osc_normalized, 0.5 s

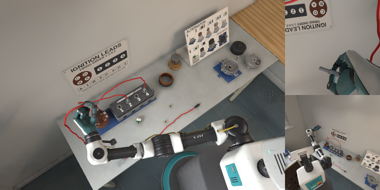R 615 -393 591, -32 -79 52, 69 -57 -44, 0, tips 17 36 105, 19 56 107, 6 45 63, -10 43 56, -22 42 51. Base. Camera 461 -12 1374, -8 -42 -90, -98 19 -1

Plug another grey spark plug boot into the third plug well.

[0.000, 0.000, 0.000, 0.000, 0.000, 0.000, 1.00, 0.000, 0.000, 0.000, 0.000, 0.000, 0.000, 0.000, 0.000, 0.000, 0.000, 0.000, 0.000, 0.000, 0.000, 0.000, 0.000, 0.000, 0.000]
